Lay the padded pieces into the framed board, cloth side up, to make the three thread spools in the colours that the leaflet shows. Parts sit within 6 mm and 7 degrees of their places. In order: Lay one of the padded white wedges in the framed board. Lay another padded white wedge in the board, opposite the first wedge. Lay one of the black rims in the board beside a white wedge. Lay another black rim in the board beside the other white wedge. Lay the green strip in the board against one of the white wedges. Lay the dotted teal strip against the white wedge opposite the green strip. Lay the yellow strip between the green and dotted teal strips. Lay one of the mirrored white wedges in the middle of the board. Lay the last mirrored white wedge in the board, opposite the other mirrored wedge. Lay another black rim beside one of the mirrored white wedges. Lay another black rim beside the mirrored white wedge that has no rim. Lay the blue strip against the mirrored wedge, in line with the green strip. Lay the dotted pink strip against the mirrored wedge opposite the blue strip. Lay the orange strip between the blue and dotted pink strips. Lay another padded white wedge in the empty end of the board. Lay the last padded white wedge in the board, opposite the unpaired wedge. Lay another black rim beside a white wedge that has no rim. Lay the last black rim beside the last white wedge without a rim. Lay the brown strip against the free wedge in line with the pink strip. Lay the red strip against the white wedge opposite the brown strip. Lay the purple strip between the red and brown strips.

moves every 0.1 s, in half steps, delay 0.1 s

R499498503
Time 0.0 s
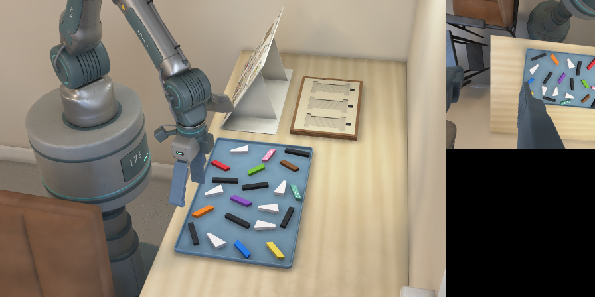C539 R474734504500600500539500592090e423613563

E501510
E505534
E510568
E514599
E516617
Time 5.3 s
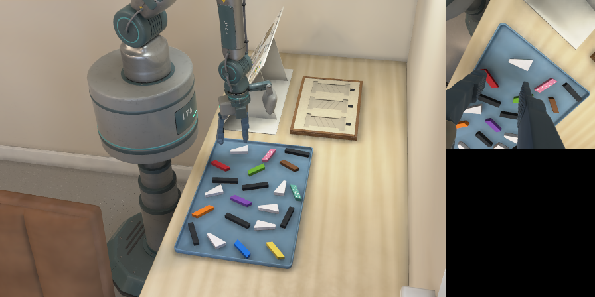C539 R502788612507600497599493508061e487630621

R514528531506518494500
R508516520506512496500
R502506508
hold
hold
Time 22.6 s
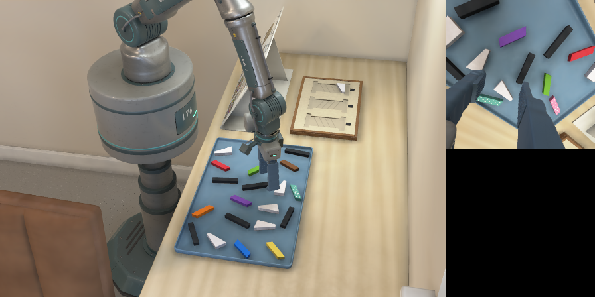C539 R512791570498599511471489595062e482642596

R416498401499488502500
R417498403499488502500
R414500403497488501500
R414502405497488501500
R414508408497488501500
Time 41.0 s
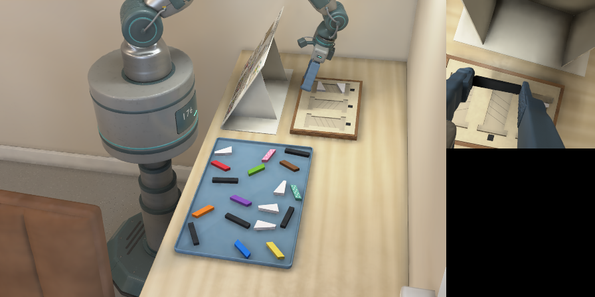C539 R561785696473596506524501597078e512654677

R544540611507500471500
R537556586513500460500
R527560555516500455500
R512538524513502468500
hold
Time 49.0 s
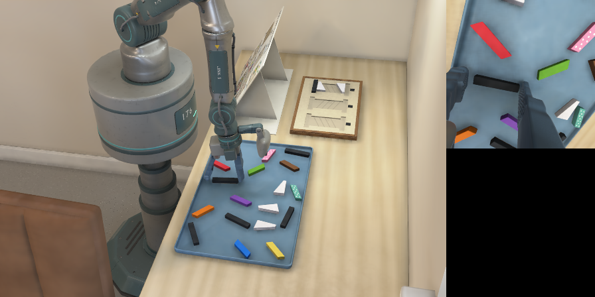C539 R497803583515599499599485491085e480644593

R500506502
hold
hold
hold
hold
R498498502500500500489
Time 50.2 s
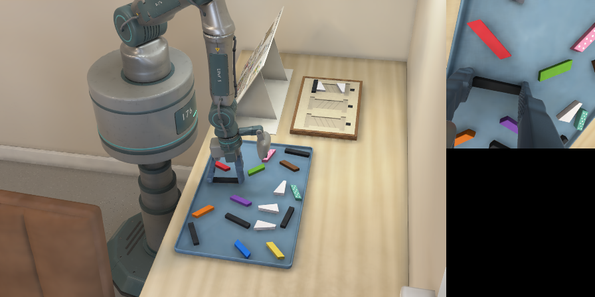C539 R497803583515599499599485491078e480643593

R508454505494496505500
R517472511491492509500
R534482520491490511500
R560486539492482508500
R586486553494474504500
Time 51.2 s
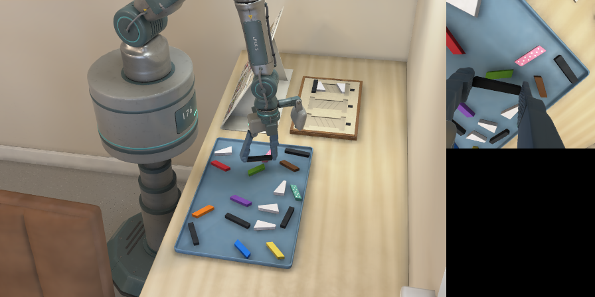C539 R529793602509599494597493525078e497638622

R597498584502468499500
R590498583503470499500
R585498586501470498500
R583498590501470498500
R579498592500470500500
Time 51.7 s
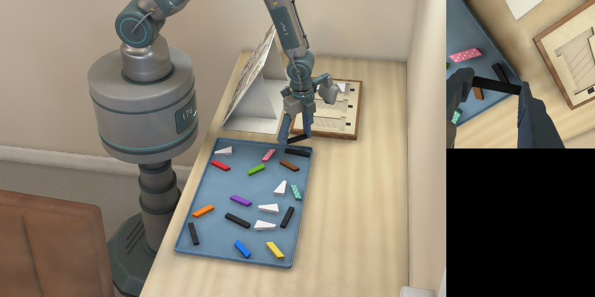C539 R555793625510599497585493552078e507644639

R576498593500470500500
R571498596500470500500
R566496600500470500500
R563498603501470499500
R558498605501470499500
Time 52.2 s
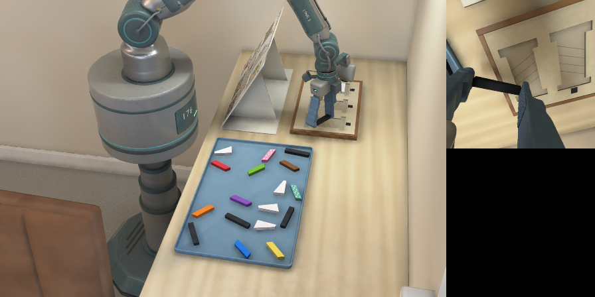C539 R575793652509600499567495574078e513651656

R554498607503470500500
R550496610503472500500
R547496614506472501500
R541500616507470500500
R535504615509470500500
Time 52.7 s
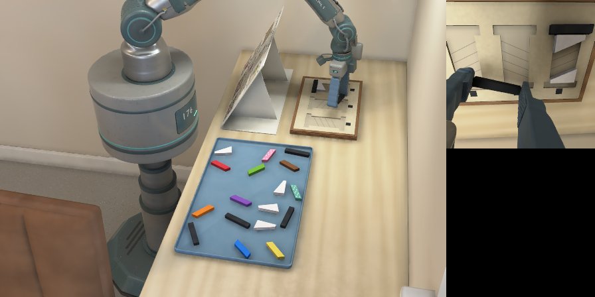C539 R590793682507600503545494589078e517662671

R530506612512470501500
R525510600512472502500
R517516575511480501500
R509514545508488500500
R502506518506494500500
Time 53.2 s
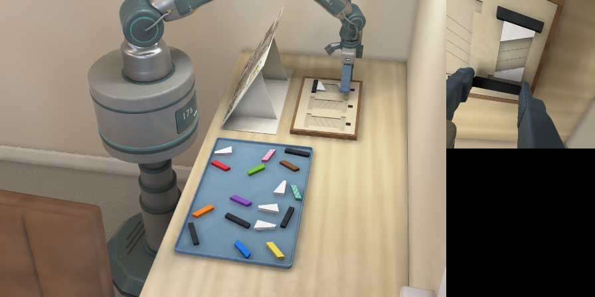C539 R597797708504599512523487596078e520675681

hold
hold
hold
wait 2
R497496497
R497496495
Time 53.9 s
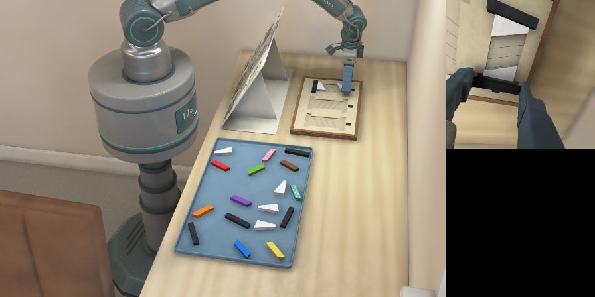C539 R597797709504599514521485597078e520676680

hold
hold
hold
R498498498
R498502498
R497506497
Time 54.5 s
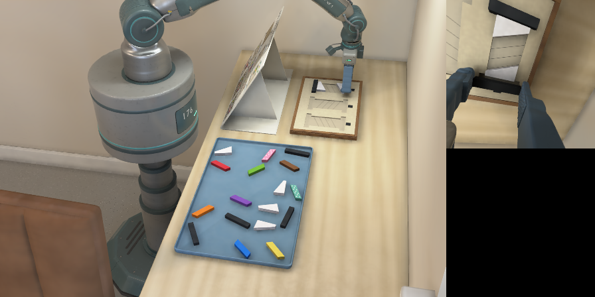C539 R597797709504599514521485597078e520676680

R497508497
R498510498
R498508500
R498506500
R498504498
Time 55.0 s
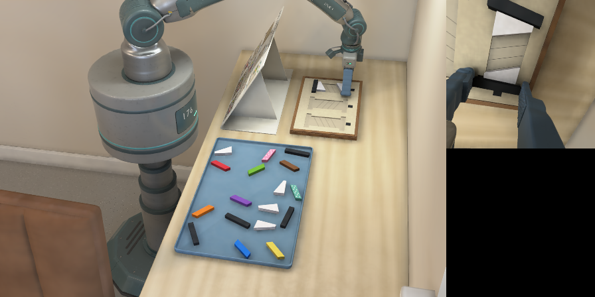C539 R597801708503599514521485597078e521678680

R496502499
hold
hold
hold
R498498498500500498510
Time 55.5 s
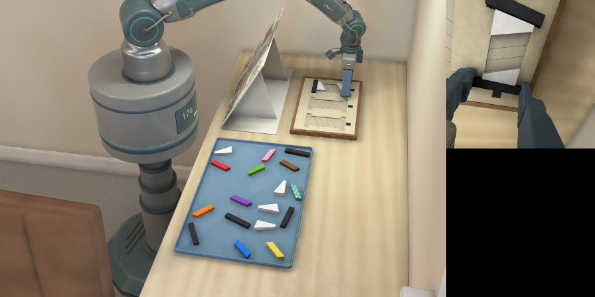C539 R597801708504599514521485597078e521679680

R498498498500498498507
hold
hold
R498494498
R498472500
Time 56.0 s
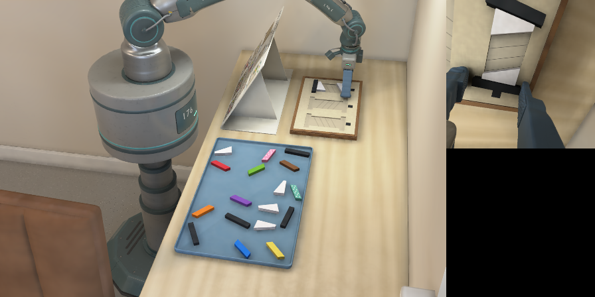C539 R597801709504599514520485597085e521678681

R497446503500502502500
R486438493498500511500
R474448473494500520500
R455460442495500524500
R437468420496500521500
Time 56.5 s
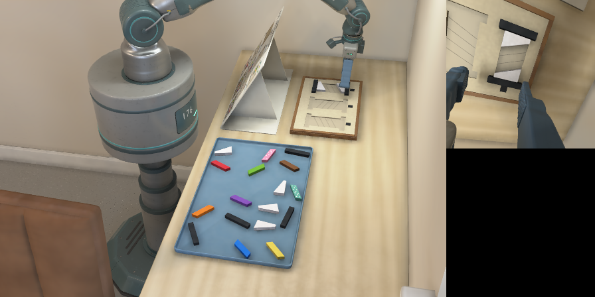C539 R592789703493599511522490597085e519671678

R428478405499500513500
R424488400499500506500
R426496398499500504500
R426498400501500504500
R426498400500504502500
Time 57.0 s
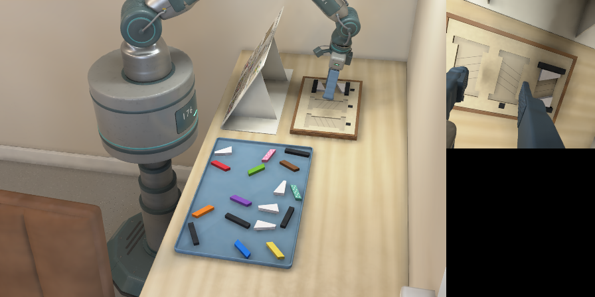C539 R573787677486598512523492597085e515654664

R426498400498510502500
R427498400497524503500
R428498399496538501500
R428498399494546500500
R427498398492546501500
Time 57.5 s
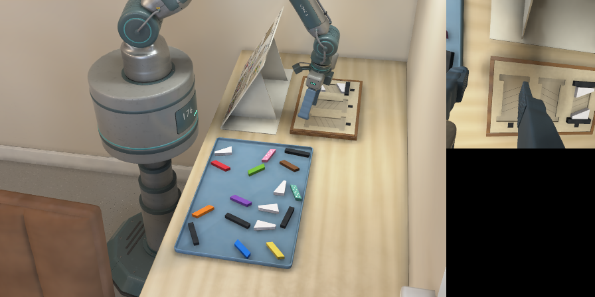C539 R554787650489599513548493588085e507643647

R427498401493548504500
R428498399495548503500
R428498399494548502500
R429500399494548503500
R431502400493548502500
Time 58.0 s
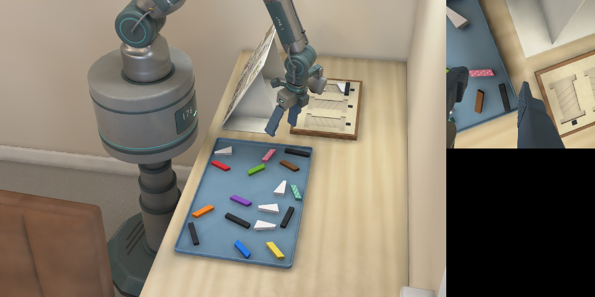C539 R535787623493599513581498558085e499637629

R430506399494548501500
R432516404493546496500
R439524409489544490500
R458526437489534489500
R480522469491518489500
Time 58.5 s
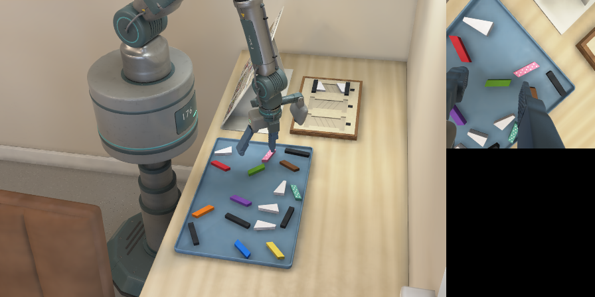C539 R519791599503600509597495522085e490637612

R493520486492510490500
R494520489492508490500
R492516486492506490500
R493508493495504495500
hold
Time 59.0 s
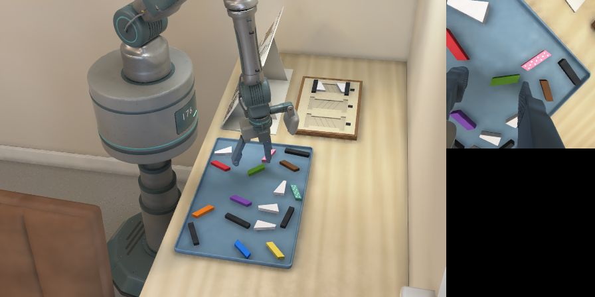C539 R517796595511599502598489515085e490639609

hold
hold
hold
R497500504
R497500506
R497500506
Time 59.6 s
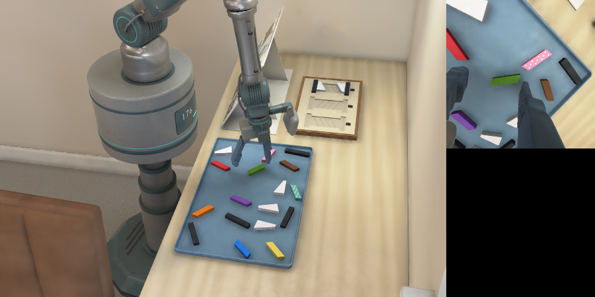C539 R517796596511599502598489516085e490639609

hold
hold
R498508500500500500477
R498516500
R498520500
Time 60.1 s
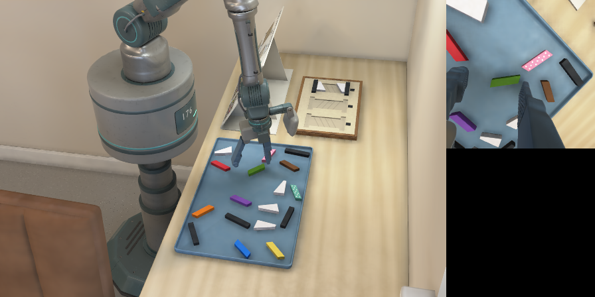C539 R517798596511599502598489515077e491641608

R498518500
R498516502
R498514502
R500512502
R500512502
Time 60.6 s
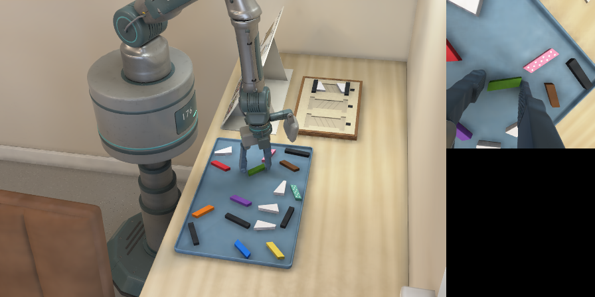C539 R517803595510599502598489515062e493645606

hold
R497500504498500498500
hold
hold
hold
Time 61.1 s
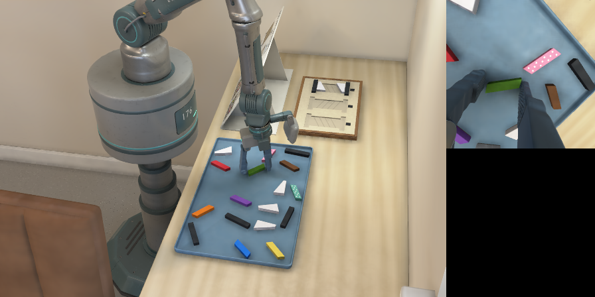C539 R517804595511599502598489515062e494646606

R498500502500500500491
hold
hold
hold
R495494503
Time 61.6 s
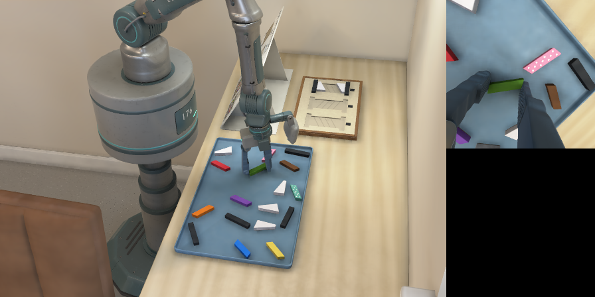C539 R517804595511599502598489515054e494646606

R495476503
R495456503
R498458510500498502500
R504474515499496506500
R510488516498494510500
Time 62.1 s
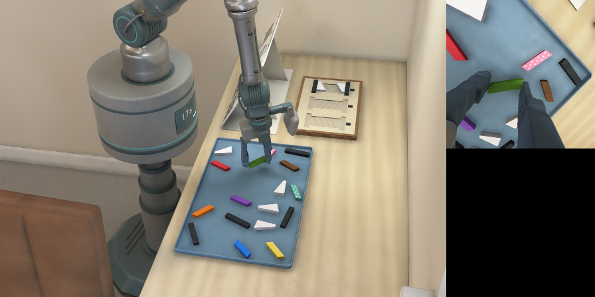C539 R518796596510599501598490517054e491639610

R515490519498492510500
R535486539498486512500
R561484561495476513500
R576490578496472509500
R579494586499470502500
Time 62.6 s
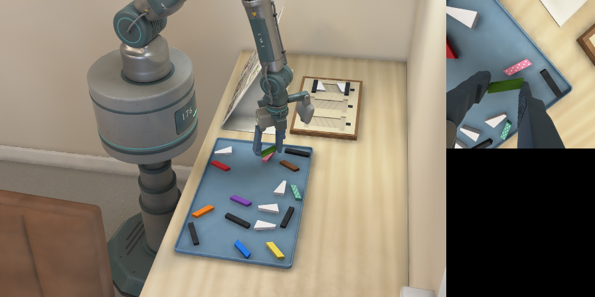C539 R531793609500600500594500533054e499639624

R577496589501470498500
R575498590501470498500
R573498591503472499500
R572498593503472499500
R567498596501470498500
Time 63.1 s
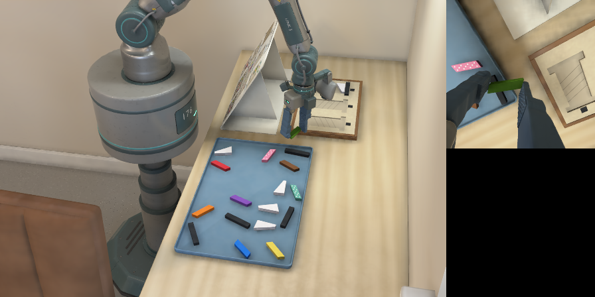C539 R552793633500600500582501558054e507644642

R564496599501470498500
R561496600501470498500
R558498600501470499500
R555498600501472499500
R552498604503472500500
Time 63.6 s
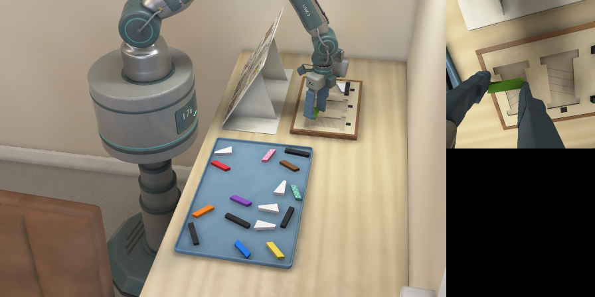C539 R569793661500600499563501578054e512650659

R548496605503470500500
R547496607502470499500
R544500607502472499500
R540502608503472498500
R537506607509470496500
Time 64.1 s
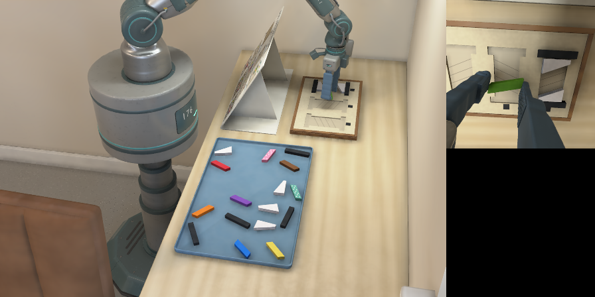C539 R582794690500600499539501592054e516661676

R532510601513472495500
R521514577515478495500
R513516548515486495500
R506508521512492497500
hold
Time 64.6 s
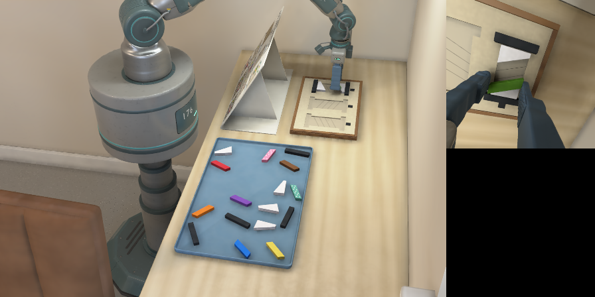C539 R588798708502599510522490597054e517669682

R498496498502500498500
hold
hold
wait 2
R497496497
R497494495
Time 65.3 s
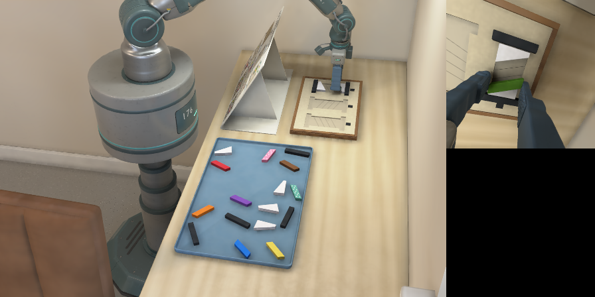C539 R588798708503599510522489597054e517668682

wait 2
R498498498
hold
R498498498
R498502500
R498506502
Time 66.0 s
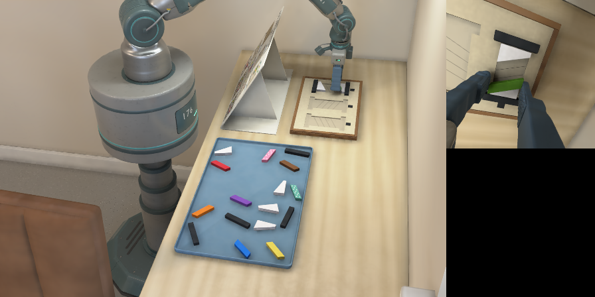C539 R588798707503599510522489597054e517668682

R498508502
R498506500
R498508498
R498508498
R498506498
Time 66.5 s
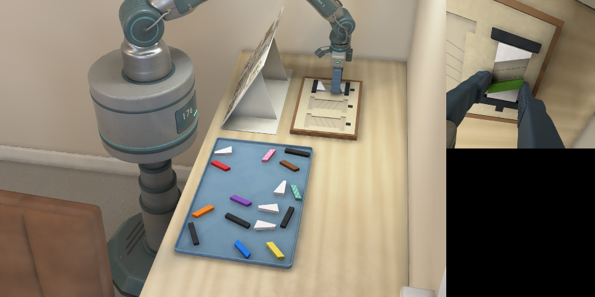C539 R588801708503599510522489597054e518671682

R499502496
hold
hold
R497498497500500500507
hold
hold
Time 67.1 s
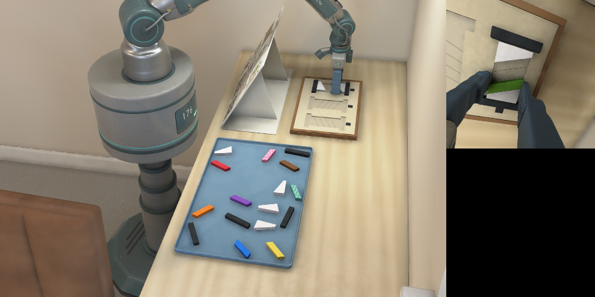C539 R588801707503599510522489597060e518671682

hold
hold
R498482500
R498456502
R495448495
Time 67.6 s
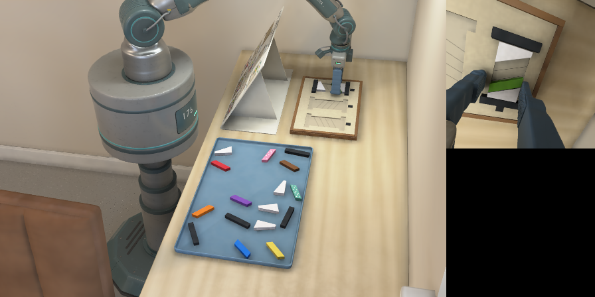C539 R588798708503599510522489597061e517668682

R488462476
R477480444
R468486413
R460490392
R456494385
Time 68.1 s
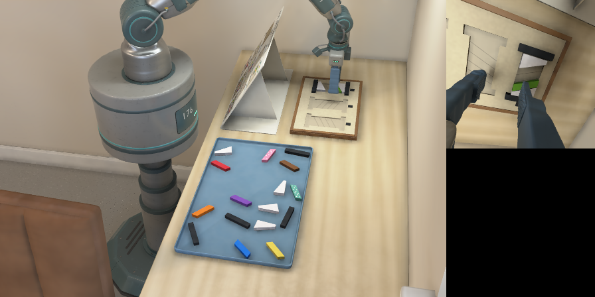C539 R582792691503599511522489597061e515657672

R453496383
R453496383
R455498381
R455498381500500500500
R455498383
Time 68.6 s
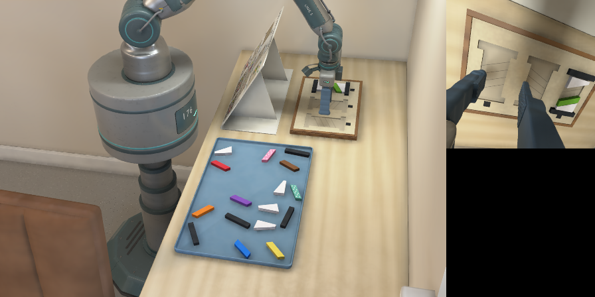C539 R570792659503599511522488597061e512649653

R456498383
R455498381
R455498381
R455498381
R455496383498498502500
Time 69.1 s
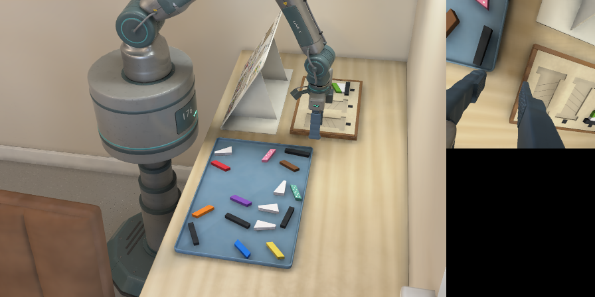C539 R558792627503599511522488597061e507646633

R455496383
R456498383
R457500382
R457502382
R457506384
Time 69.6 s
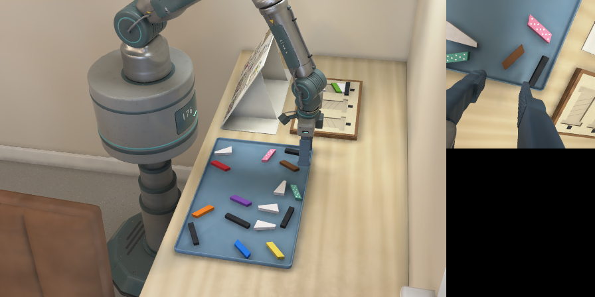C539 R547792595502599511521488597061e500647614

R458510388
R465514411
R477516439
R487514470
R496504491
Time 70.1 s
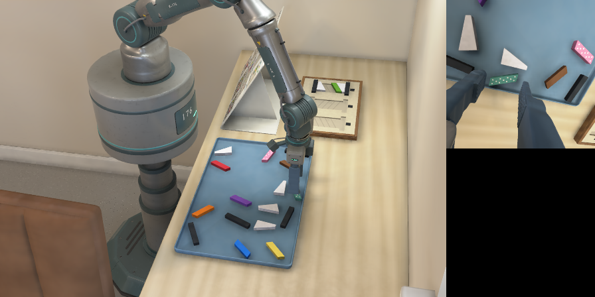C539 R539796574502599511521488597061e495652601

hold
hold
hold
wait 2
R501498504
R501498506
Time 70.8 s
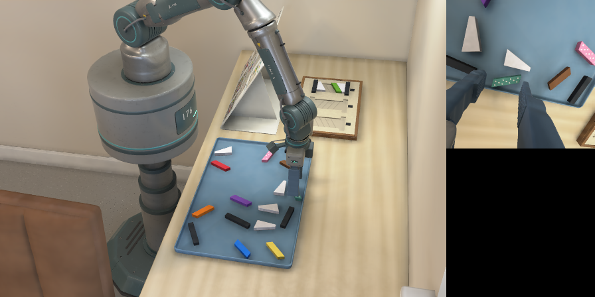C539 R539796574502599511521489597061e495652601

hold
hold
hold
R500514502
R500530502
R500530502
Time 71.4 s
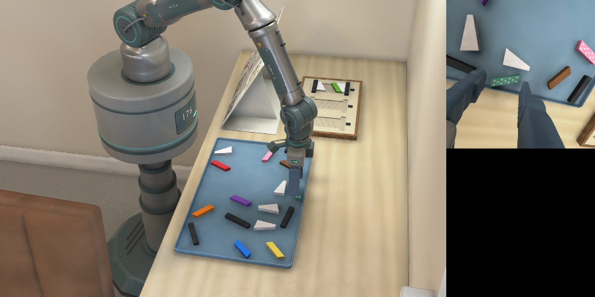C539 R539799575502599511521489597061e497655600

R500518500500500498500
R498512502
R498508502
hold
R498500502
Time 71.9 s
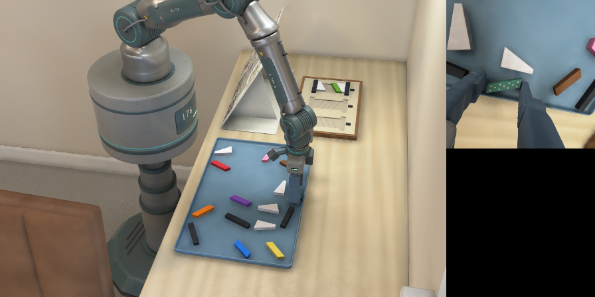C539 R540804574503599511521489597061e498658599

hold
hold
R498496500500500500492
hold
hold
hold
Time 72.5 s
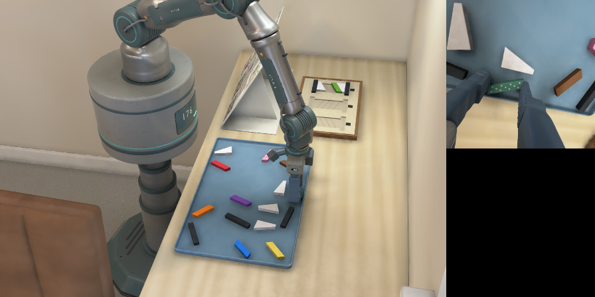C539 R539804574503599511521489597054e498658599

R498494502
R498472502
R499448506
R504450520
R510466539
R519480570
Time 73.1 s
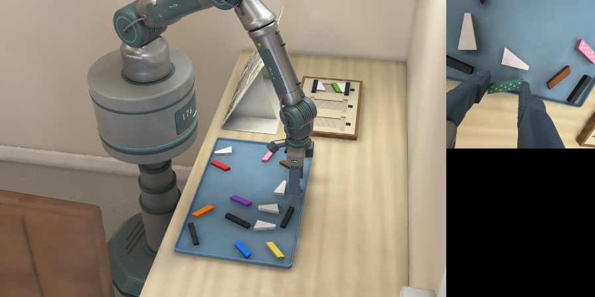C539 R540795577503599511521489597054e496651603

R527482597
R529488617
R532492620
R532498620
R534498620
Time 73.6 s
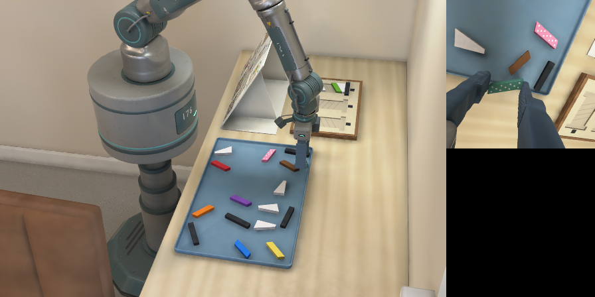C539 R548793604502599510521490597054e503646621

R532498620
R532496620
R534496620
R533498618
R531498618
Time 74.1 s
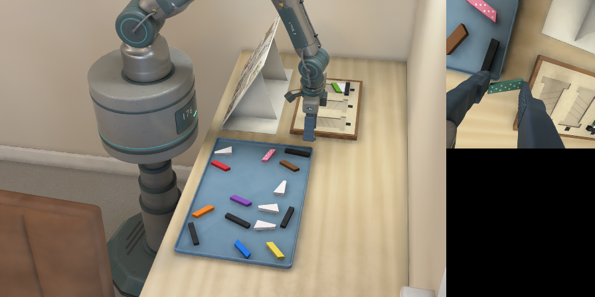C539 R557793637502599510521490597054e508646642

R531498618502502500500
R531496618
R534496617
R533498618
R533498618
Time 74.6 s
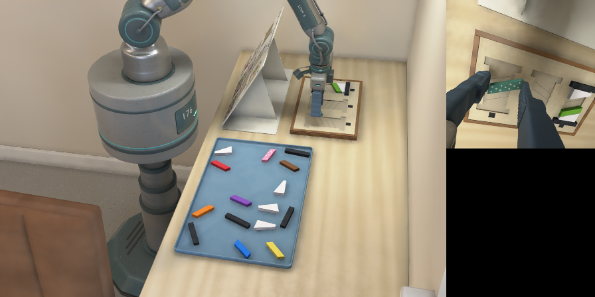C539 R567793669502599510522490597054e512649662

R532498618
R530502616
R531506612
R529510604
R522514579
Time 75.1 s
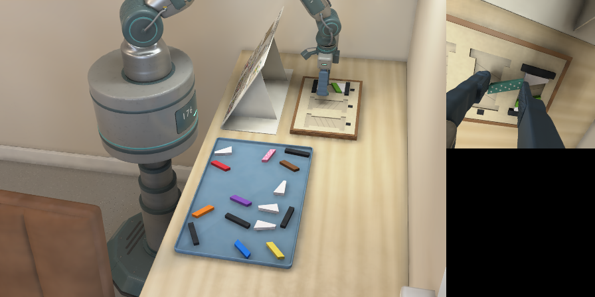C539 R576794700502599510522489597054e514658680

R513516548502500498500
R505508521
hold
hold
hold
